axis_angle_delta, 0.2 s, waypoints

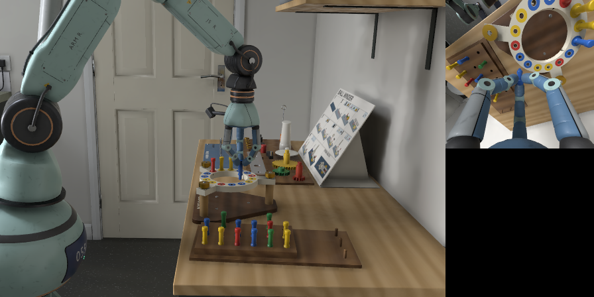R 426 153 159, 1 -1 -100, 86 51 0, 7, tips 0 -11 146, 11 6 146, -10 5 146. Base. Camera 350 -990 485, 2 97 -25, 100 -2 2

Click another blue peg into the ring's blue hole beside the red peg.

position: -3.4 4.0 1.3; rotation: 0.14 0.20 0.97 2.1; gripper: 0.0; thumb: 0.0 1.2 -0.6; index: -1.5 -0.8 -0.9; middle: 1.6 -0.9 -1.0
base: 0.0 0.0 0.0
